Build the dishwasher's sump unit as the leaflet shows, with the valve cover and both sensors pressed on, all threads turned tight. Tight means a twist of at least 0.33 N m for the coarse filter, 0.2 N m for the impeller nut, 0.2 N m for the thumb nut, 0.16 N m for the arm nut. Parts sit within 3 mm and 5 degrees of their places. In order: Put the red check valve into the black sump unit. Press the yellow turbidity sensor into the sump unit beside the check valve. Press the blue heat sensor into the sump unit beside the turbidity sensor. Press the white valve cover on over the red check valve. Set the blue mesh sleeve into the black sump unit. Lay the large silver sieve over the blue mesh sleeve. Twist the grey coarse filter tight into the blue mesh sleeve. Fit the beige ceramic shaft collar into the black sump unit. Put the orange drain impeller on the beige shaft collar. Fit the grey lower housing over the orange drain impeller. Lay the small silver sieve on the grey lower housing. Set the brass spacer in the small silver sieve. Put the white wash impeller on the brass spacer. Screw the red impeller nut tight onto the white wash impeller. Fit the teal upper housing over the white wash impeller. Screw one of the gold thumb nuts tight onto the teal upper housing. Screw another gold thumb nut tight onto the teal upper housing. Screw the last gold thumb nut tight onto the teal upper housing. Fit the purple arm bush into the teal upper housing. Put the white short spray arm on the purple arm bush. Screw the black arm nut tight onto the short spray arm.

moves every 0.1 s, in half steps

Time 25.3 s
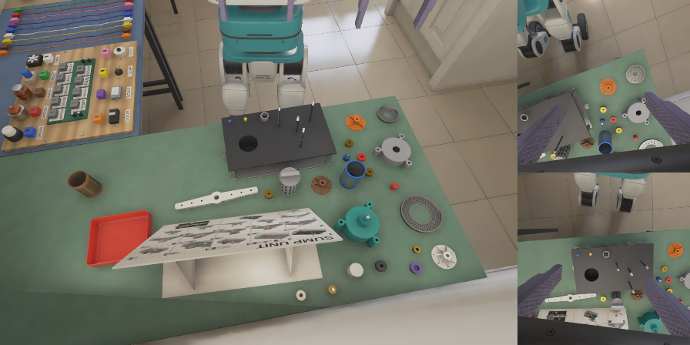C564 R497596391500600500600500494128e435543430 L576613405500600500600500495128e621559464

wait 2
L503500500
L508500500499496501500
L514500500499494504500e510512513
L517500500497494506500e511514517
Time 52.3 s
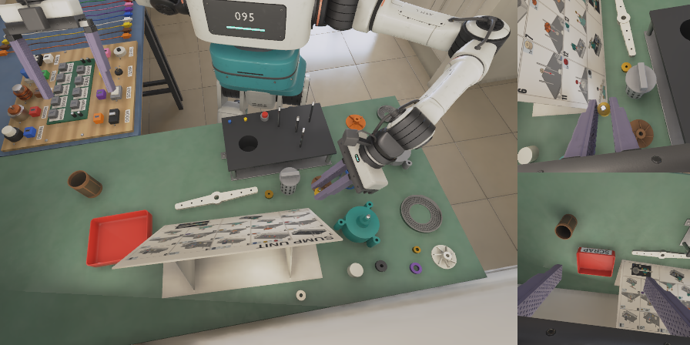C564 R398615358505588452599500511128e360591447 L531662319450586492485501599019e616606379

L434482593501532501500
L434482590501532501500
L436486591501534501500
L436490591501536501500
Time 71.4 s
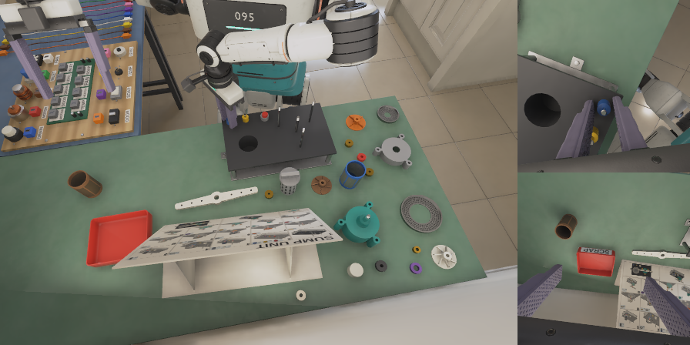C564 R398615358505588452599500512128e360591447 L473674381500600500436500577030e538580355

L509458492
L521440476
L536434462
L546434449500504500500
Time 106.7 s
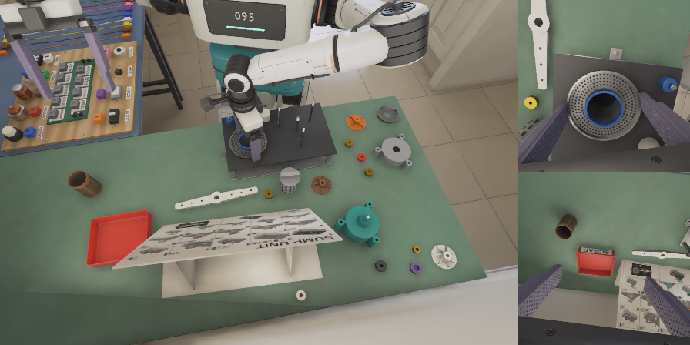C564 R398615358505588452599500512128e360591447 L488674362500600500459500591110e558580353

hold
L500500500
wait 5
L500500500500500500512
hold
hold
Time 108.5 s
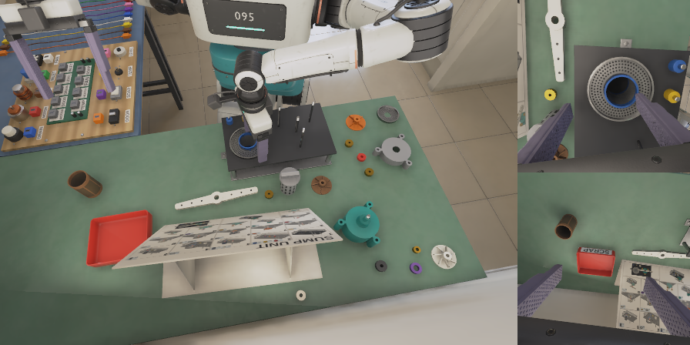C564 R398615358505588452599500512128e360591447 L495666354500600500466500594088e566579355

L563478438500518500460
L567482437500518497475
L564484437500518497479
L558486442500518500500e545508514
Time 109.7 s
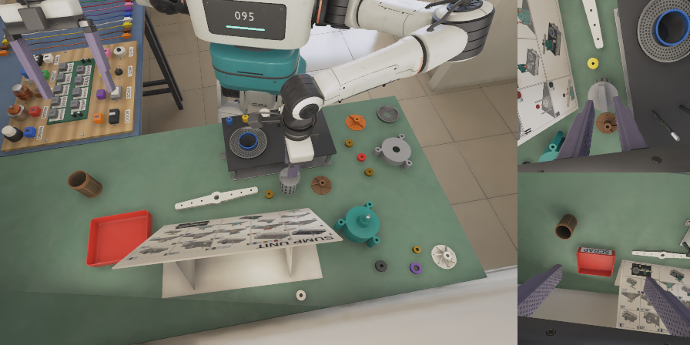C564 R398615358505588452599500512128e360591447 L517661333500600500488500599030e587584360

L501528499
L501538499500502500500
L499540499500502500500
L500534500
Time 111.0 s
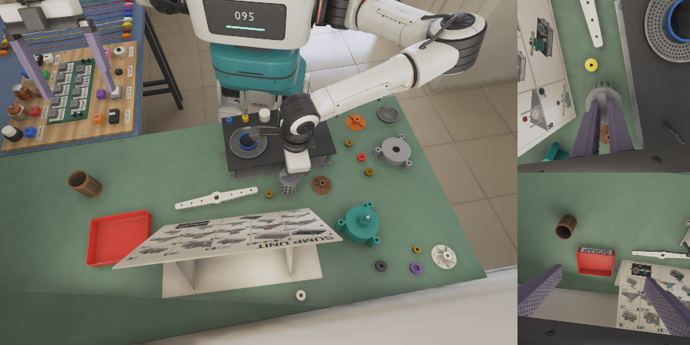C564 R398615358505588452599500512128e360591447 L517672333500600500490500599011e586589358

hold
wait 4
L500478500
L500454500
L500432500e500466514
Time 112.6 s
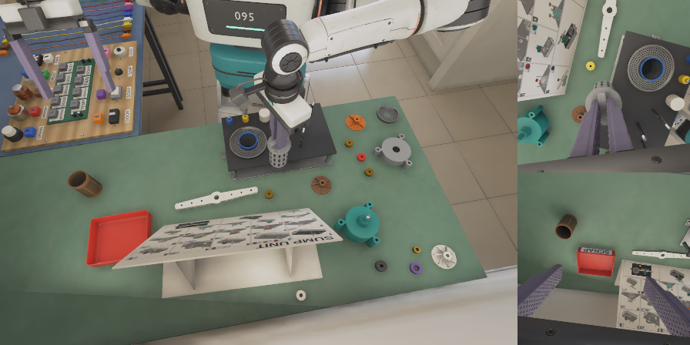C564 R398615358505588452599500511128e360591447 L508641341500600500443500582011e579571364

L464500535500442500500
L464500535500442500500
L464500535500442500500
L463498534499440501500e466468514
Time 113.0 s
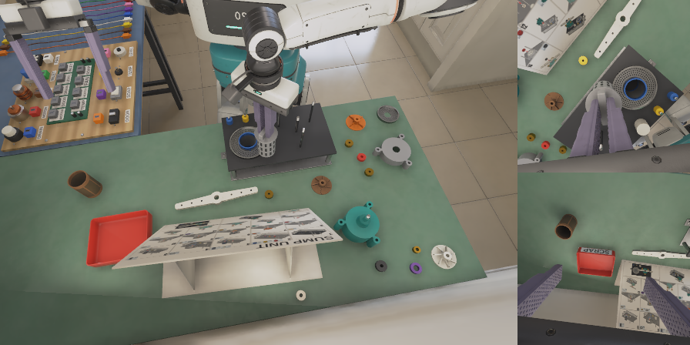C564 R398615358505588452599500511128e360591447 L500641349501600500413501550011e573565365

L463498534499440501500e466466517
L464500535500442500500e463470517
L464502535501442501500e463474517
L467506532501446501500e466476517
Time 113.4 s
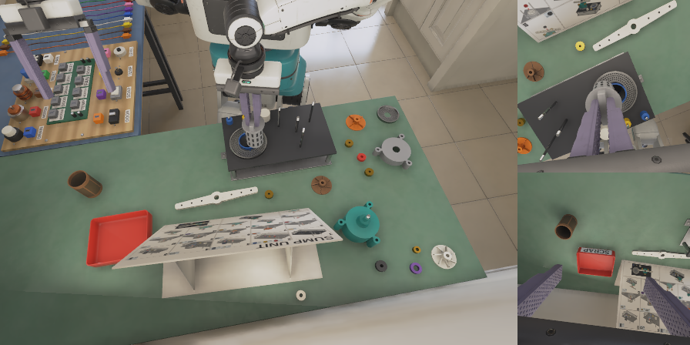C564 R398615358505588452599500511128e360591447 L492641357500600500400500507011e565559369

L471512528500454500500
L480522520500468500500
L487526513500480500500
L496518504
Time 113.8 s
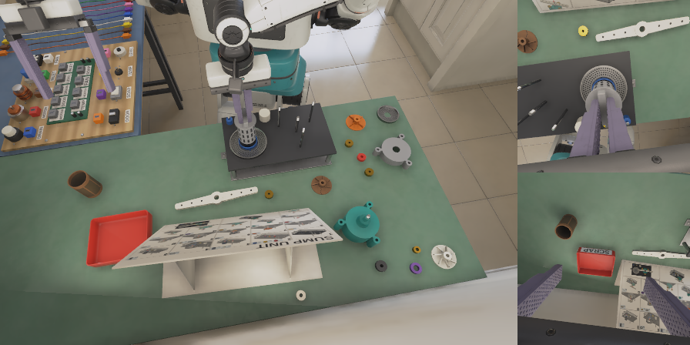C564 R398615358505588452599500511128e360591447 L487645361501600500402501481011e558556371

hold
L500500500
hold
hold
L501504501500498500500
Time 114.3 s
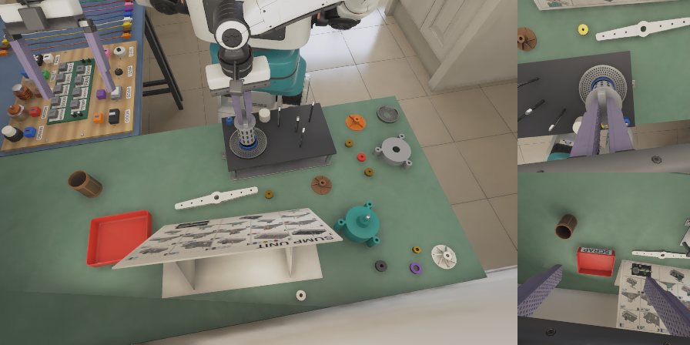C564 R398615358505588452599500512128e360591447 L487646361500600500402500480011e558556370

L500508503
L500510503
L499510501
L500510500
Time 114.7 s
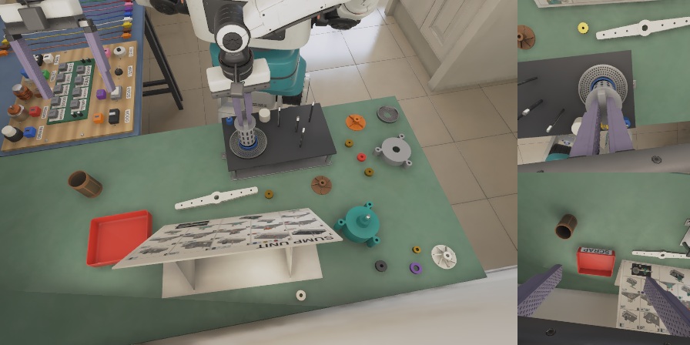C564 R398615358505588452599500512128e360591447 L487649362501600500402500480011e558556370

L500510500
L500508500
hold
L500502500
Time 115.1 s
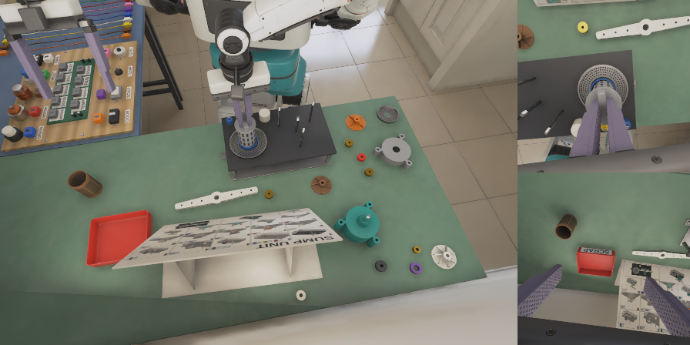C564 R398615358505588452599500512128e360591447 L487650362500600500402500480011e557557370

hold
hold
L500510500
L500522500
L501532499
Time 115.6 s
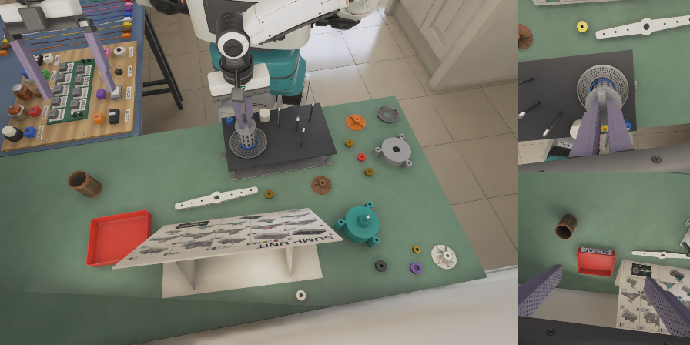C564 R398615358505588452599500512128e360591447 L487652362501600500402500480011e557557369

L500538500
L500542500
L500544500
L500540500
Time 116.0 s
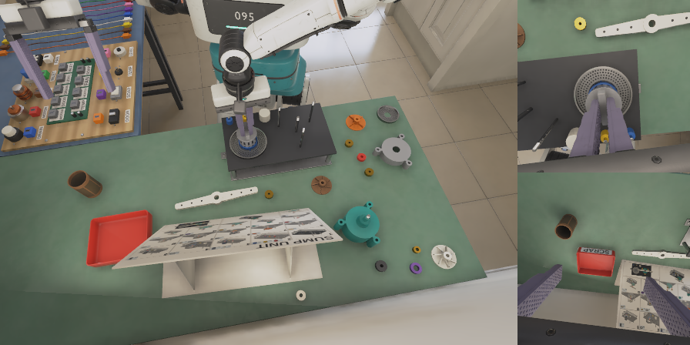C564 R398615358505588452599500511128e360591447 L487662362501600500402501480011e554560366

L500534500
L500526500
L500518500
L500508500
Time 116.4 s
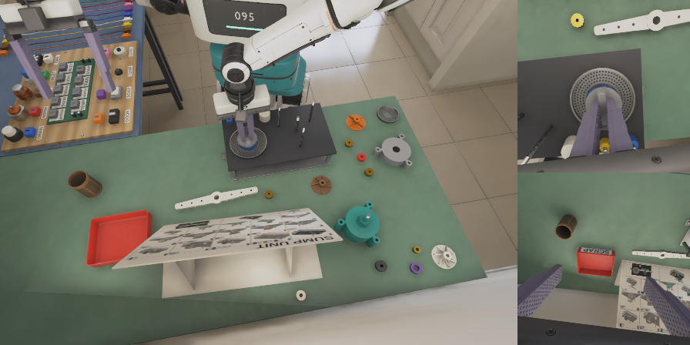C564 R398615358505588452599500512128e360591447 L488668362501600500402501480011e552562365

L499502501500500503500
hold
hold
L497502500501540501500
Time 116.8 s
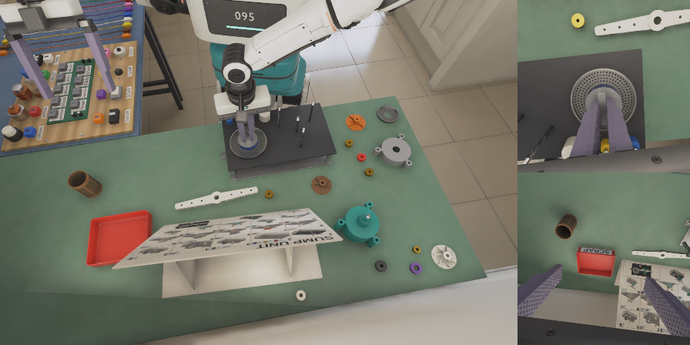C564 R398615358505588452599500512128e360591447 L488668362501600500401501483011e552562365

L497502500501580501500
L497504500501594501500
L497504500501594501500e511528480
L499504501501596501500
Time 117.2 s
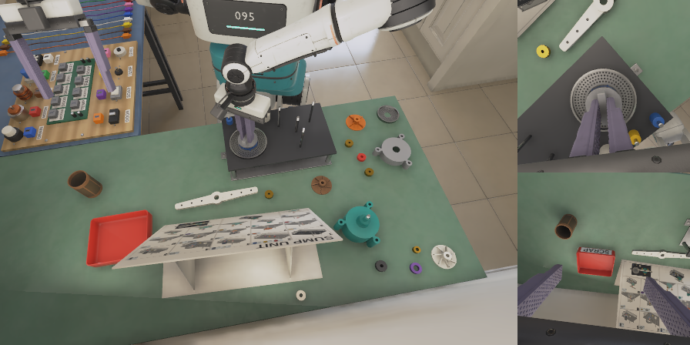C564 R398615358505588452599500512128e360591447 L488668362500600499413501550011e555568360

L499504501501592501500
L499502501501572501500
L499502501500552500500
L497502500500542500500
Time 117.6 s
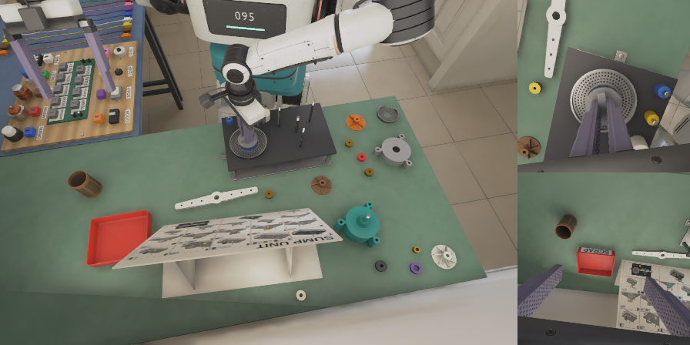C564 R398615358505588452599500512128e360591447 L488668362500600499447501585011e557572357

L497502500500538500500
L499502501500538500500
L499502501500540500500
L497502500501542499500
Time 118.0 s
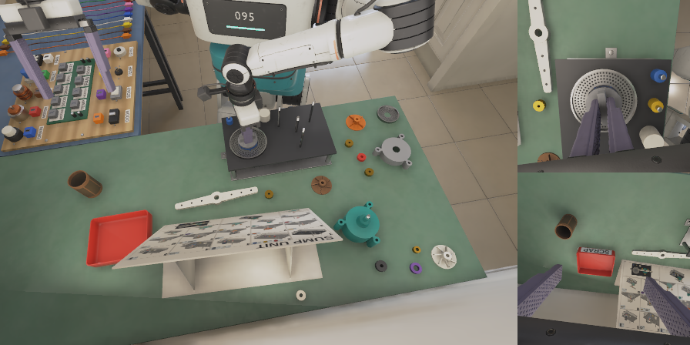C564 R398615358505588452599500512128e360591447 L488668362500600499473501596011e558575356

L497502500501542499500
L499502501500540500500e500506497
L499502501500542500500
L500500500500490500500
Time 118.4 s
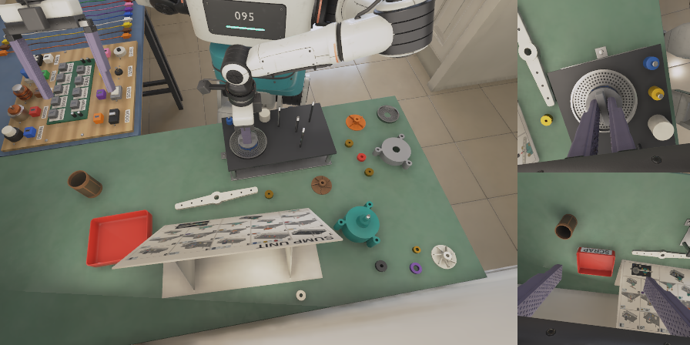C564 R398615358505588452599500512128e360591447 L487668362500600500492500600014e558576355

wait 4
L500500500500504500511
hold
hold
hold
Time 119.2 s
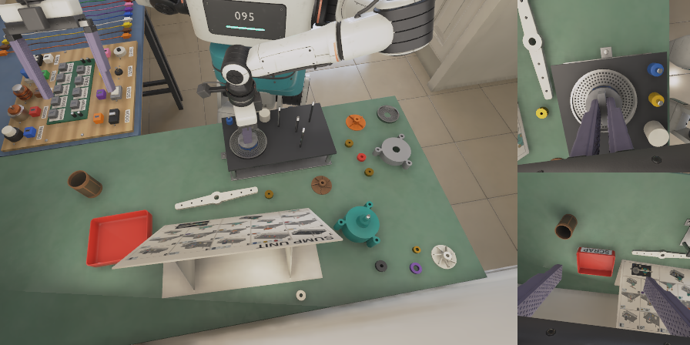C564 R398615358505588452599500512128e360591447 L488668362500600500481500598011e558576355

hold
hold
hold
hold
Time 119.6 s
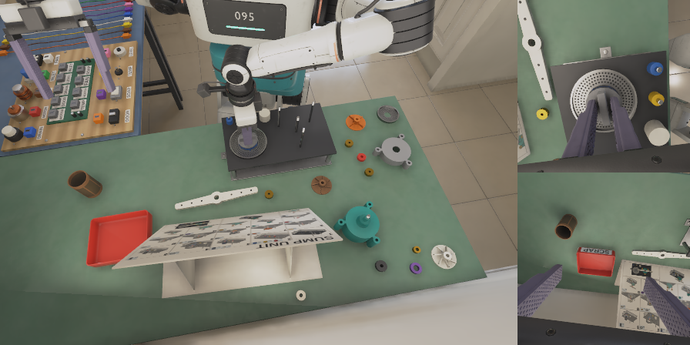C564 R398615358505588452599500512128e360591447 L488668362500600500482500598022e558576355

L511482497
L524462493500500503500
L541452476499498507500
L558454459497494511503
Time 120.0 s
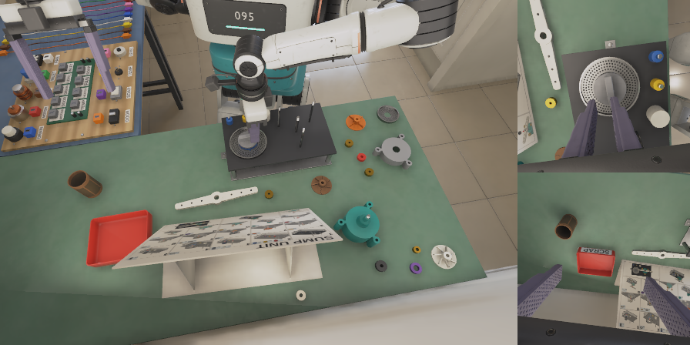C564 R398615358505588452599500512128e360591447 L494660358496600499481500598022e567574357

L565468444497492517500
L567484431497492520506
L568496424496490521500
L568500421493490521500
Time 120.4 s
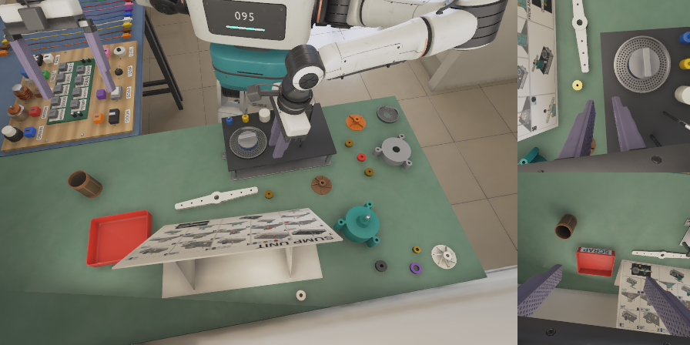C564 R398615358506588452599500512128e360591447 L509657343480598495474500597028e592581364

L567500423493490521500
L567498423493490521504e576542549
L568498421491490523500e565540549
L568498421491490523500
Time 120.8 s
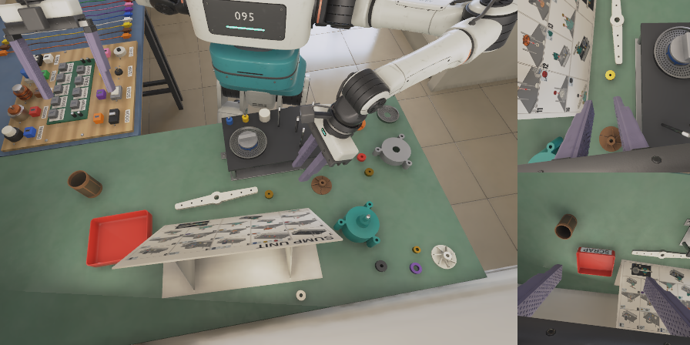C564 R398615358505588452599500512128e360591447 L524657326464593488467500595032e609591374

L568498421491488523500
L567498420490488521503
L563504418490490521500
L556514414490490521500
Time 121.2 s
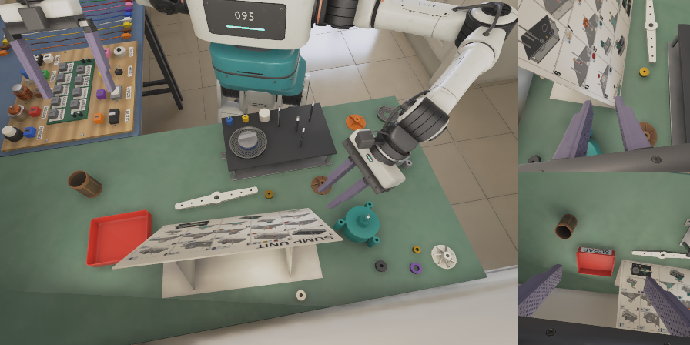C564 R398615358505588452599500512128e360591447 L538657308450584479460499592035e617600382

L545528411489488523500
L532540410489488523500
L519550411487490521500
L506556412487490518500
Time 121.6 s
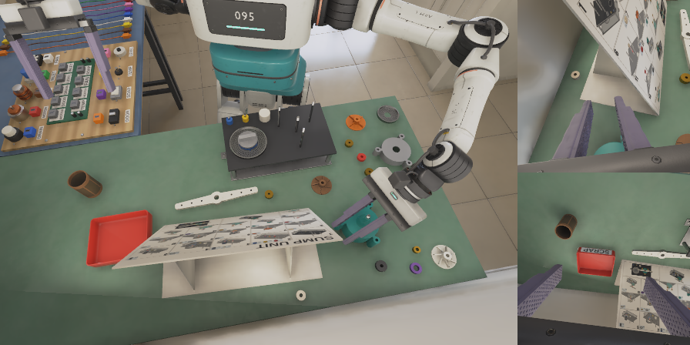C564 R398615358505588452599500511128e360591447 L545667288439573468453500588035e616607379

L502558419489490517500e473530464
L501552429489490517500
L500540443491492514500
L499528462494496508500
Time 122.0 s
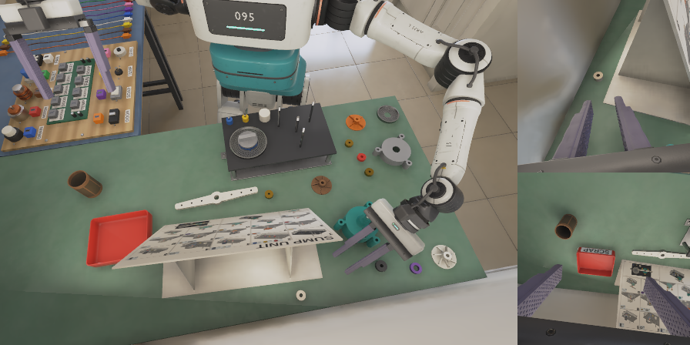C564 R398615358505588452599500512128e360591447 L545677274434563460448500585035e610614372

L497514480496498504500
hold
hold
hold
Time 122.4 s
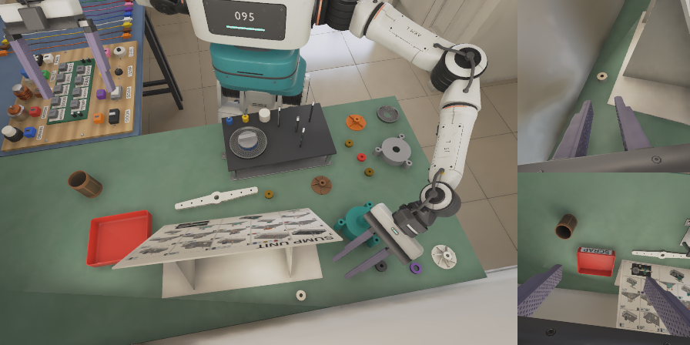C564 R398615358505588452599500512128e360591447 L545678273433562459447500585035e609616370

L482504493500498500500
L463508483500494500500
L449514474500492500500
L444516468500492500500
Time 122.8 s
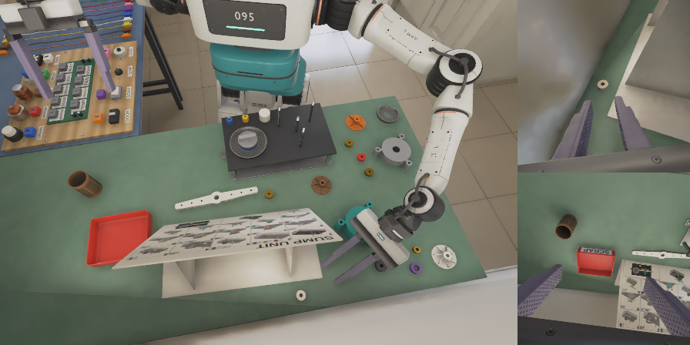C564 R398615358505588452599500511128e360591447 L537680268435562456444500583035e606617367

L442518464500494500500
L444518463500496500500
L448516464
L451516464
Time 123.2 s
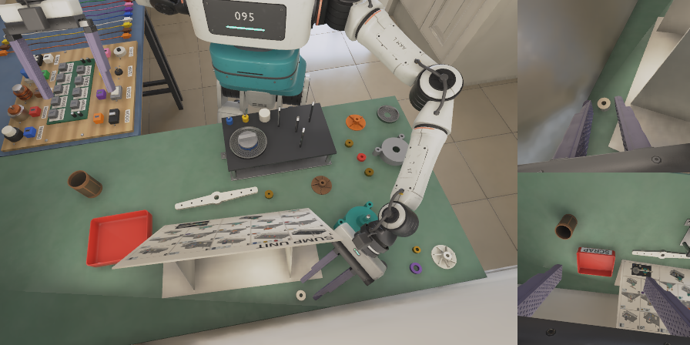C564 R398615358505588452599500511128e360591447 L525684261436562455442500582035e595619359

L461518471
L473524481
L487524490
L497526497
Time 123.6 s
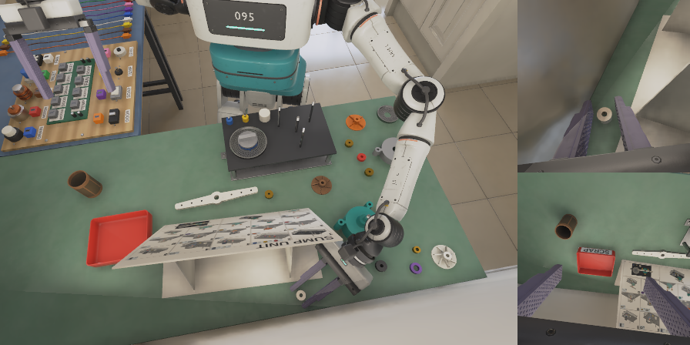C564 R398615358505588452599500512128e360591447 L520689257436562455442500582035e587623355

L501516499
L500506500
hold
L500500500500500500465
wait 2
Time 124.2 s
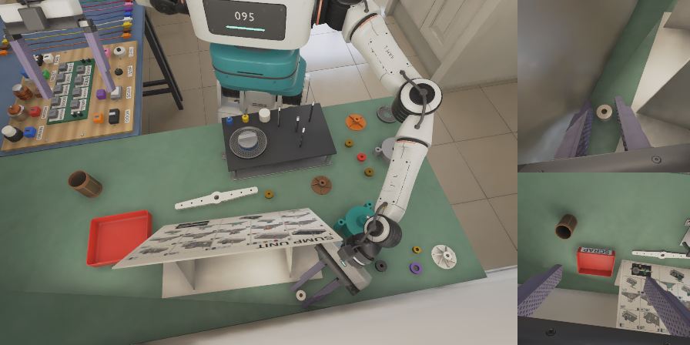C564 R398615358505588452599500512128e360591447 L520690257436562455442500581035e586625355

hold
hold
hold
hold
hold
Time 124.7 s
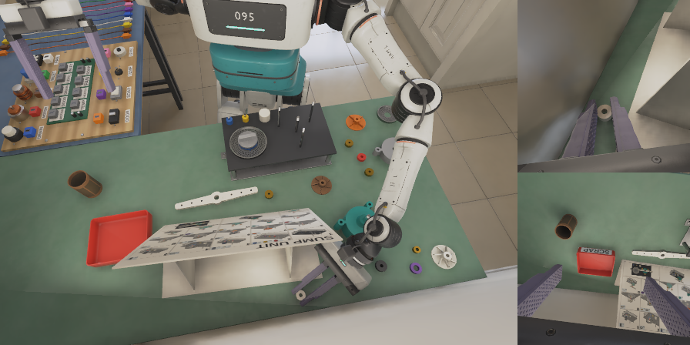C564 R398615358505588452599500512128e360591447 L520690257436562455442500582021e586625355

L504484501
L508470506
L527466519
L545472531e552468524
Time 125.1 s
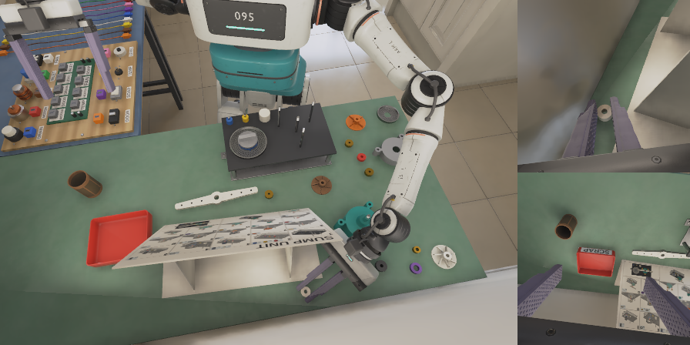C564 R398615358505588452599500512128e360591447 L524685260436562454442500581021e591621357

L555476539
L555480541
L555484541
L555484541
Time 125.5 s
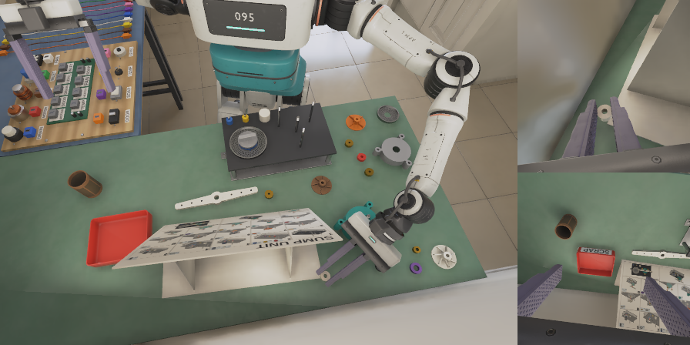C564 R398615358505588452599500512128e360591447 L536680268436562454442500581021e603616365

L553484540
L549480536
L530468521
L508452506
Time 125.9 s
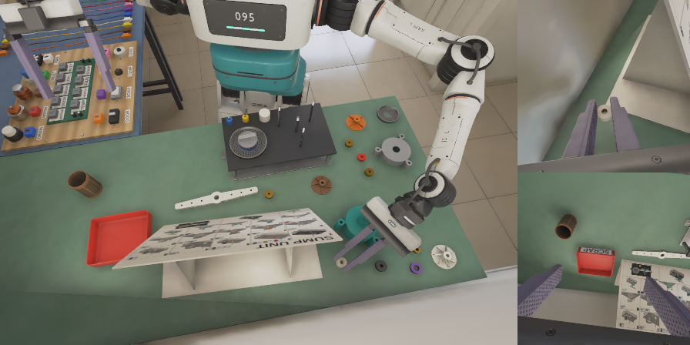C564 R398615358505588452599500512128e360591447 L544674275436562454442500581021e612614373

L499428499
L500410500
L500398500
L500394500e501456507
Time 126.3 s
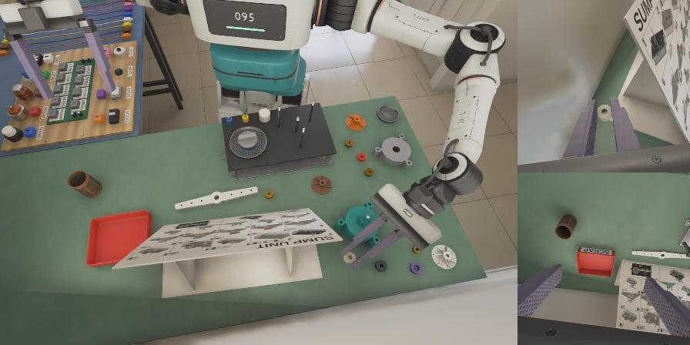C564 R398615358505588452599500512128e360591447 L545654274436562454442500581021e613607375

L497392500e497456503
L496394504500502500500
L491402525500514500500
L484416552500530500500
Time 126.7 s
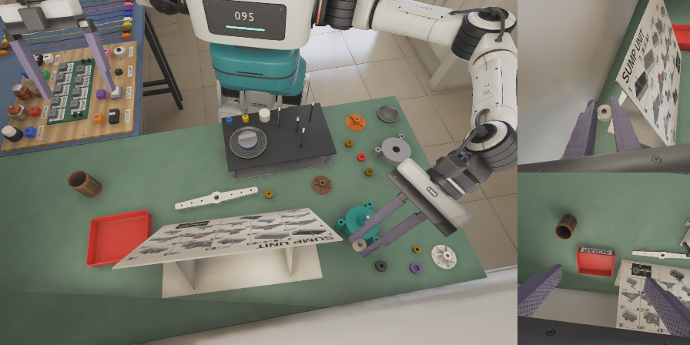C564 R398615358505588452599500512128e360591447 L543632278433562459448500585021e613599376

L475450578500546500500
L470486597501558501500
L469510606501562501500
L471522610501564501500
